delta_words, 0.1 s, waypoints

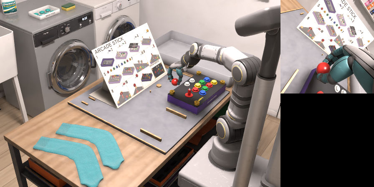R 165 856 1390, -1 100 0, -69 0 72, 27, tips 12 18 104, 18 58 105, 4 58 105. Base. Camera 1023, 0 55 83, 100 -1 0

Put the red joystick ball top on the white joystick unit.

R right 56 down 6 away 31 cw 4 close 15t501514497i500491497m500495498 B501500500
